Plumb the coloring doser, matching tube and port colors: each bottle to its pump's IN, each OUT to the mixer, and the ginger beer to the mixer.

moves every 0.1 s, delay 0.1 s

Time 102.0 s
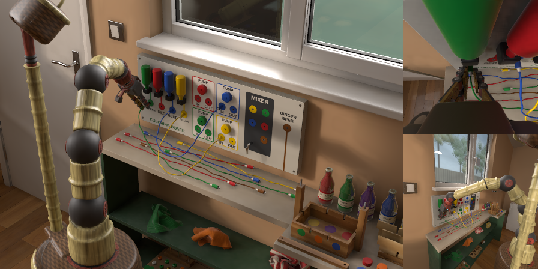C530 R440795821532583546582500443012e411704690

R502498502499498500500
R503499503499499498500
R503499505499500497500
R505499507
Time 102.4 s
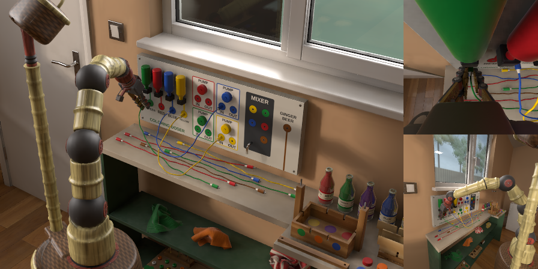C530 R440794822531584544583498445012e411705692

R506499508500500498500
R507499509500499497500
R506500508500499495500
R507500510500500495500
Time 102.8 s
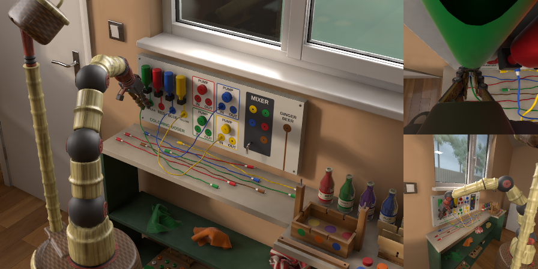C530 R441794823534584543583494445012e410706694

R507500511500500495500
R506500510500499495500
R504500507
R502500503
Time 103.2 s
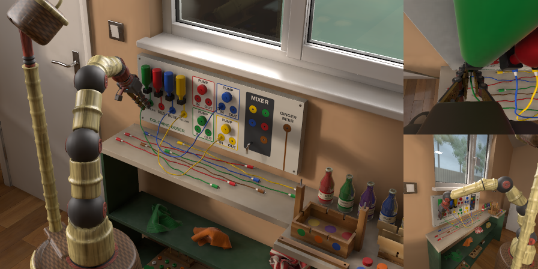C530 R441795823539583540583487445012e409707696

R501500501
R500500500
hold
hold
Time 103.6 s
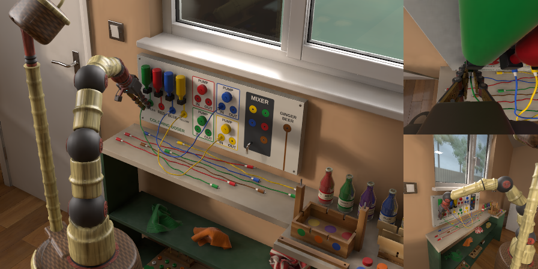C530 R441795823540582541583488445012e409706694

R501499500
hold
R503499502502500500500
R504500505503500501500
R507500508504499503500
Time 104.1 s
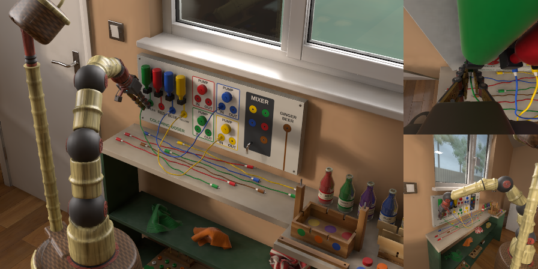C530 R441795823539582542583489445012e409706694

R509500511505499504500
R509500512505500505500
R508500511506500504500
R505500507505500502500
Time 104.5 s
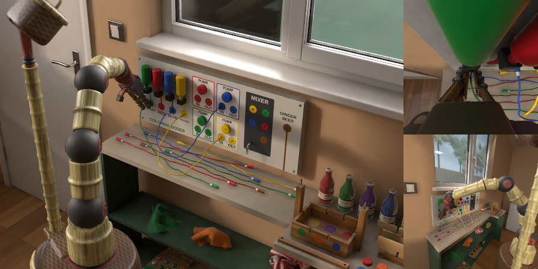C530 R441795823532583546584498445012e411706693

R502500503
R501499501502500500500
R501499500
R501499500
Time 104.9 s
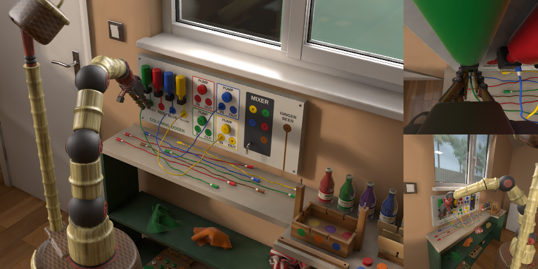C530 R441795823532582547583499445012e411705691

hold
hold
R501499500501500500510
R501499500501500500508
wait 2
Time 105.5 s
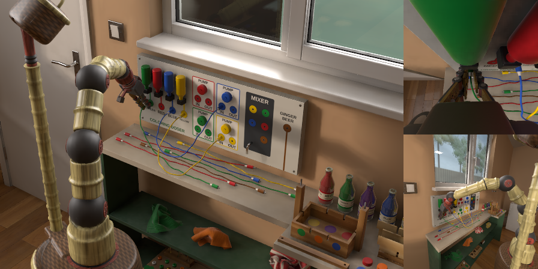C530 R441795823532582548584500445015e411704691

hold
hold
R497495494
R492489487
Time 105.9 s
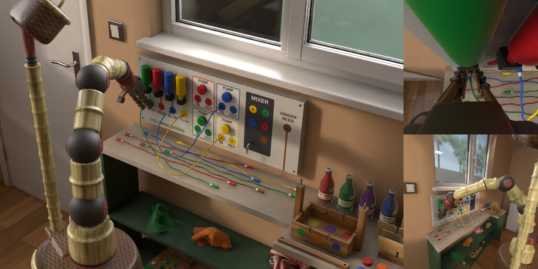C530 R441795823532582548584500445020e411704690

R493482476500502500500
R499478465499505501500
R511482458498509503500
R524488457497512504500
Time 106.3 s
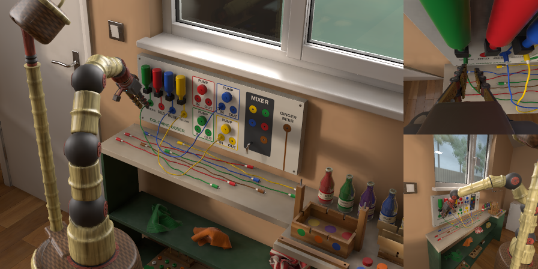C530 R441787809533583545579501439020e410699678

R533494458496514505500
R536495458496515505500
R537494458497516505500
R536494457497516505500
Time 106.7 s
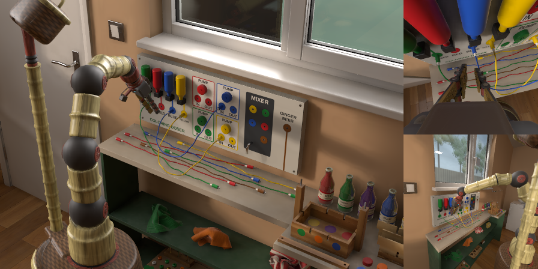C530 R456785792536587534565503424020e412696669

R536494457496515505500
R536494457496515504500
R536494458496515504500
R537494458496515504500
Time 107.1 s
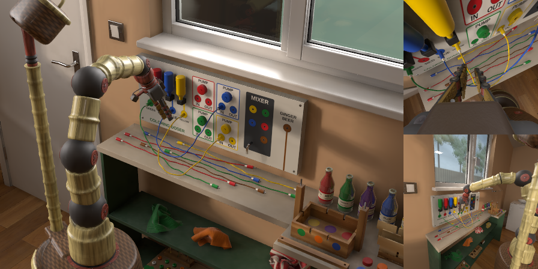C530 R471783774535591522546504411020e414694662

R537494457497515505500
R536495457497516505500
R536495457496516504500
R536495458496515504500
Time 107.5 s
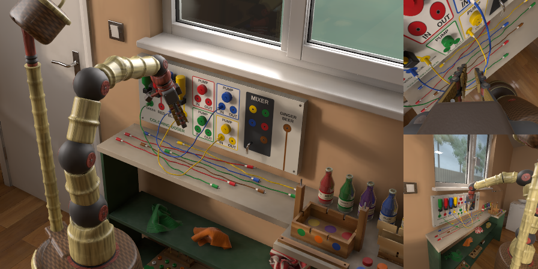C530 R486782756532594511525502403020e417693658

R536496458497515505500
R536497457498515505500
R536502457499515505500
R535508459500515504500
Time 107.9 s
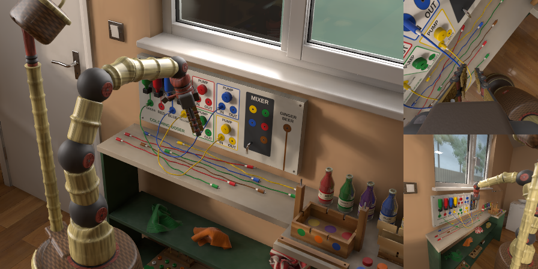C530 R502781739526597502503501400020e420693657

R534514460500515505500
R533517460500515505500
R534519461500515505500
R533519461501515504500
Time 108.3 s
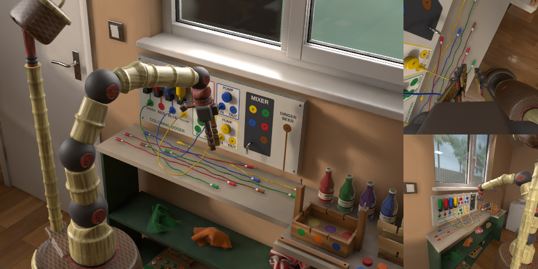C530 R516789722517598498481501402020e427694657

R532520462501515504500
R530522463501516505500
R525528470501516505500
R516537481502517505500
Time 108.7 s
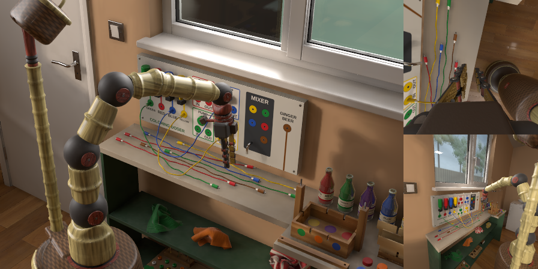C530 R529800707509600497459501409020e437697658

R504543496502517505500
R493546509502515504500
R485540520502512503500
R479530527502508502500
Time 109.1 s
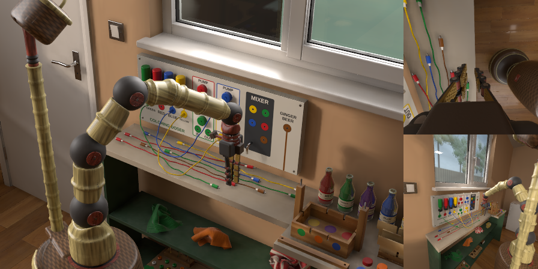C530 R528819710501600499439500421020e446702663

R481518527502505500500
R484509522501502500500
R490502514
R496499506
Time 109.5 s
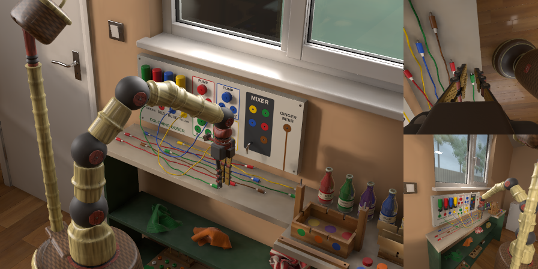C530 R521824720501600499436500423020e446704667

hold
R500499498
hold
R496499501500499500500
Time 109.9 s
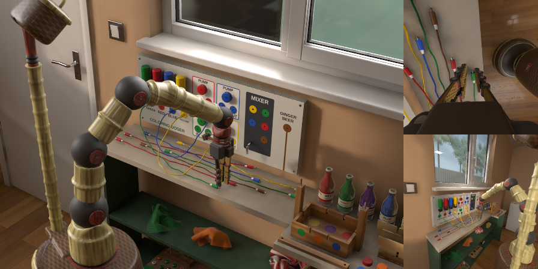C530 R521825720500600500436500423020e446704668

R490499504500497500500
R484501507501496500500
R481502509501496500500
R483504508500496500500
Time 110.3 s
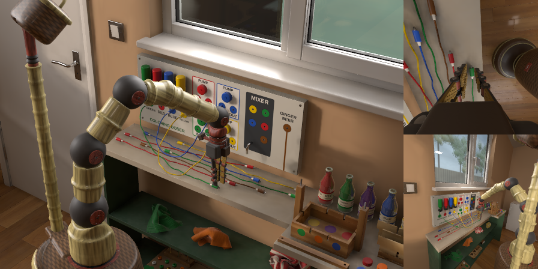C530 R515826723501600501440501420020e443703668

R488508505500497500500
R494511502
R498511500500499501500
R499508499
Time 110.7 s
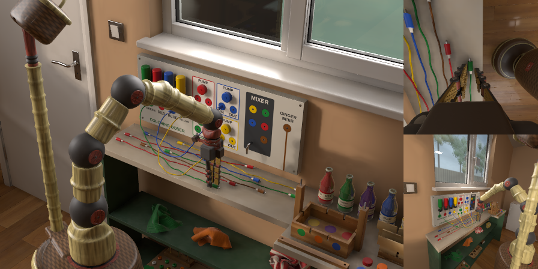C530 R512830725500600500442500418020e443704670

R500503499
R500501499501500499490
R500501499501500500491
hold
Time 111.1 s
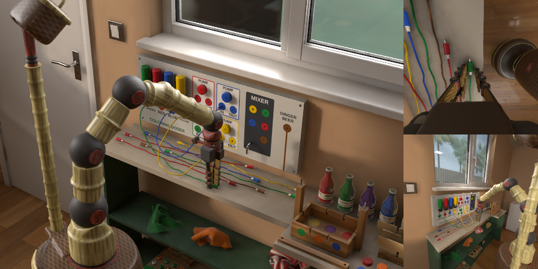C530 R512831725500600500442500418020e443705670

R500501499500500500500
hold
hold
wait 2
R500490499
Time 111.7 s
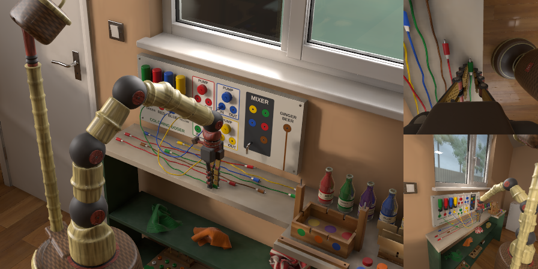C530 R512831725500600500442500418013e444705670

R498478499501499499500
R491466498501494498500
R483462497501489497500
R478466497501486496500
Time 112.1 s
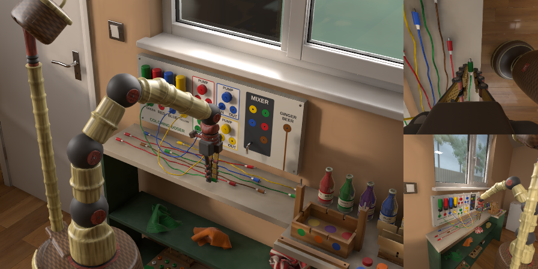C530 R508819725503600501450502414013e436700665

R475474498501484495500
R474480499501482495500
R475483501501482496500
R476485504501482496500
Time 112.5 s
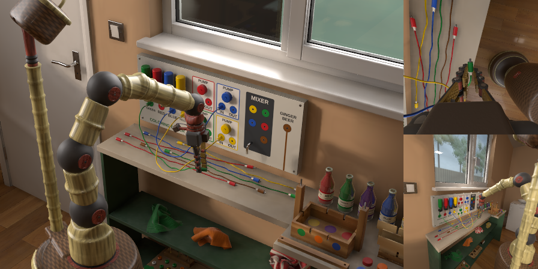C530 R497810725510599505473507404013e423695656

R476488508502482496500
R476490512503483496500
R477493515503483496500
R478496519503482496500
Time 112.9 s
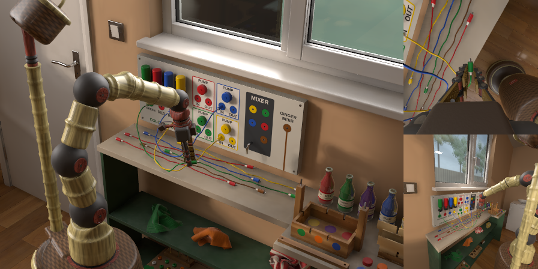C530 R487807730515598511500511401013e416694651

R479498522503482497500
R482498524504483497500
R486498524504483497500
R491498525504482497500
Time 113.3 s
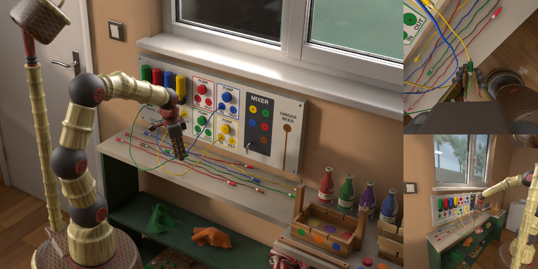C530 R480806741516597519527515405013e414694650

R495499526505482498500
R500500528505483498500
R504500528505483498500
R507499529505482498500
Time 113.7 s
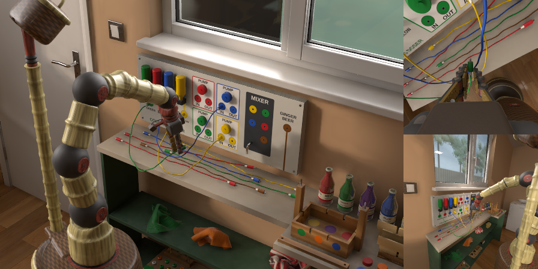C530 R479807753513595529551519416013e417695655

R509499529506482498500
R510499530506482498500
R510499530506483498500
R511501532505485498500
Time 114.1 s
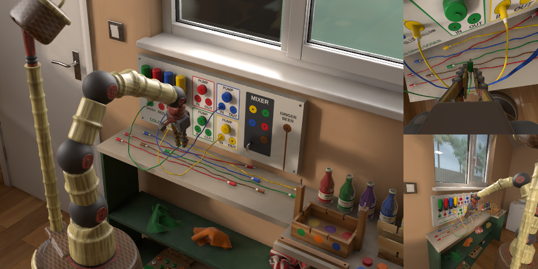C530 R483807767506592539572523435013e424698664

R513504532504488499500
R512506526503492499500
R510505518
R505501508
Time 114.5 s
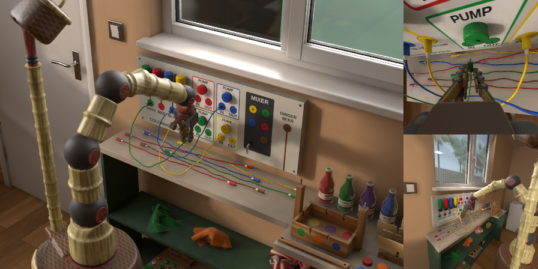C530 R488810779502591542580524445013e431702673

hold
R499498498
hold
hold
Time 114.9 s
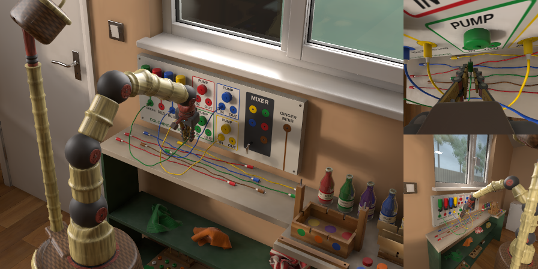C530 R488810779502590543580524445013e431702673

R503499505500500501500
R506499510
R507498510
R506495508
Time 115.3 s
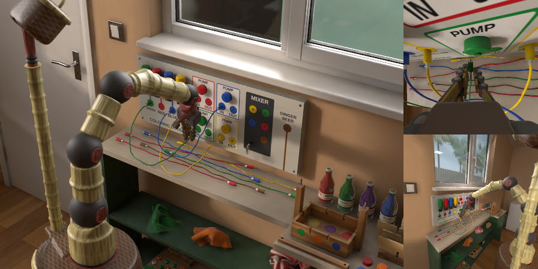C530 R491811783501591542580525445013e433704677

R505494505
R504495504
R504497502
R505496503
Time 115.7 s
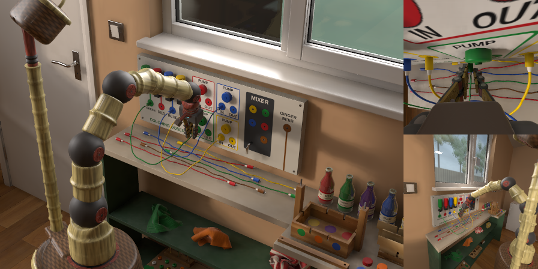C530 R492810785501591542580525445013e435704678

R503495501502501498500
R502492500505502497500
R502489499506502496500
R502487498507502495500
